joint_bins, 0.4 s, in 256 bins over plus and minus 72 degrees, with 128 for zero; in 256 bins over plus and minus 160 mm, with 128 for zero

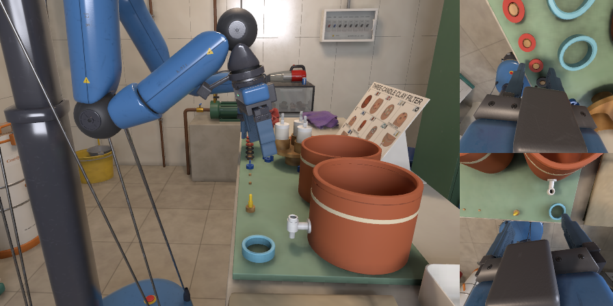R joints 19 -12 139 2 -113 -12, 354 -301 1027, 22 -4 -97, -10 -99 2, 94. L joints 8 18 72 0 -91 32, 542 283 860, 0 0 -100, 65 -76 0, 44. Torso joints 785. Base. Camera 117 -882 1223, 26 91 -33, 96 -28 -1

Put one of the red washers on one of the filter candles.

128 128 128 128 128 128 255 128 129 120 128 135 128 119 128 128 128 128
